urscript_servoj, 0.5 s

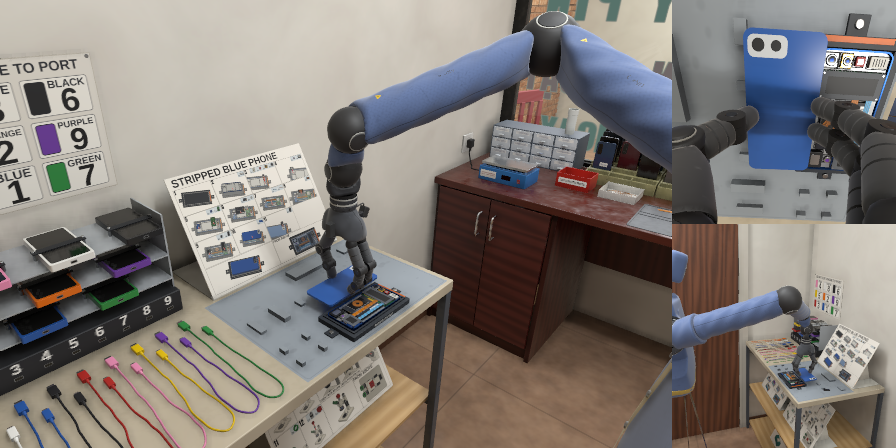R joints 114 21 -120 97 -67 19 -22, 799 -67 56, 1 -1 -100, -99 -11 -1, 54, tips 0 -38 176, 15 38 178, -15 38 178. Torso joints 570. Base. Camera 84 557 636, 69 -58 -42, -65 -76 -1
servoj([1.9954, 0.3624, -2.0958, 1.6963, -1.1692, 0.3321, -0.3789])
rq_move(165)
set_thumb([0.000, -0.038, 0.176])
set_index([0.015, 0.038, 0.178])
set_middle([-0.015, 0.038, 0.178])
set_torso([0.570])
set_base([0.000, 0.000, 0.0000])

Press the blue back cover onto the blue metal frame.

servoj([2.0109, 0.4128, -2.0608, 1.8855, -1.1704, 0.2965, -0.2466])
rq_move(189)
set_thumb([0.000, -0.031, 0.175])
set_index([0.015, 0.031, 0.177])
set_middle([-0.015, 0.032, 0.177])
